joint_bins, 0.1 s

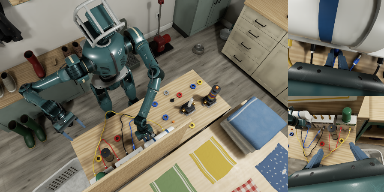R joints 127 112 -108 132 -91 72 4, 365 -393 269, 61 20 -76, 32 -95 0, 84. L joints 90 -8 -121 56 -91 56 68, 578 -60 54, 34 -1 -94, -3 -100 0, 13. Torso joints 485. Base. Camera 863 -261 1264, -42 27 -87, 57 82 -1

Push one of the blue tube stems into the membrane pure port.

128 128 128 128 128 128 128 195 127 128 129 124 129 128 124 0 128 128 128 128
